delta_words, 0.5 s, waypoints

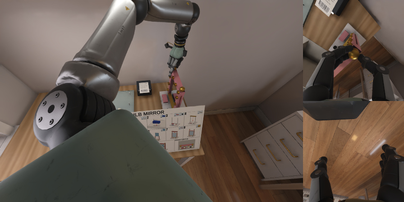R 260 1116 -313, 7 99 -9, 73 1 69, 126, tips 0 -79 143, 23 77 145, 0 78 144, -23 78 145. L 154 472 633, 0 100 -1, 73 0 69, 18, tips 0 19 144, 23 -10 146, 0 -17 146, -23 -78 145. Base. Head 49 53. Camera 1526, 0 80 60, 100 0 0

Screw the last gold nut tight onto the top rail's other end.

R right 0 tipaway 0t500499499i500500500m500500500r500500500 L left 3 up 1 away 2 cw 9 close 14t500474487i500518491m500524488r500500500 B500500500 E500500
